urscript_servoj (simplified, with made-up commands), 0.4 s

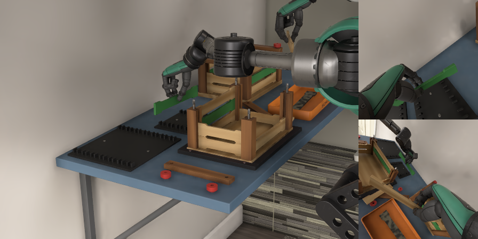R joints 122 96 -90 124 97 -71 5, 435 -329 237, -1 1 -100, 91 42 -1, 2, tips 14 37 124, 23 54 125, 6 55 125, -10 39 58, -22 42 51. L joints 98 2 -97 56 54 -61 66, 691 -57 84, 8 1 -100, -100 1 -8, 3, tips 15 -38 124, 24 -55 126, 6 -56 125, -9 -38 60, -21 -39 55. Torso joints 193. Base. Camera -284 1435 667, 51 -79 -35, -84 -54 -3
right: servoj([2.1208, 1.6733, -1.5756, 2.1588, 1.6977, -1.2459, 0.0881])
right: rq_move(249)
right: set_thumb([0.014, 0.037, 0.124])
right: set_index([0.023, 0.054, 0.125])
right: set_middle([0.006, 0.055, 0.125])
right: set_ring([-0.010, 0.039, 0.058])
right: set_little([-0.022, 0.042, 0.051])
left: servoj([1.7149, 0.0397, -1.6903, 0.9847, 0.9355, -1.0724, 1.1496])
left: rq_move(248)
left: set_thumb([0.015, -0.038, 0.124])
left: set_index([0.024, -0.055, 0.126])
left: set_middle([0.006, -0.056, 0.125])
left: set_ring([-0.009, -0.038, 0.060])
left: set_little([-0.021, -0.039, 0.055])
set_torso([0.193])
set_base([0.000, 0.000, 0.0000])

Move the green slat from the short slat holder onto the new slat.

right: servoj([2.1197, 1.6726, -1.5768, 2.1586, 1.6966, -1.2446, 0.0885])
right: rq_move(255)
right: set_thumb([0.015, 0.053, 0.119])
right: set_index([0.022, 0.046, 0.121])
right: set_middle([0.005, 0.046, 0.121])
left: servoj([1.8741, 0.0872, -1.6274, 1.0812, 1.0554, -1.2112, 1.0948])
left: rq_move(255)
left: set_thumb([0.017, -0.053, 0.118])
left: set_index([0.022, -0.047, 0.123])
left: set_middle([0.006, -0.051, 0.123])
left: set_ring([-0.010, -0.038, 0.059])
left: set_little([-0.021, -0.040, 0.056])
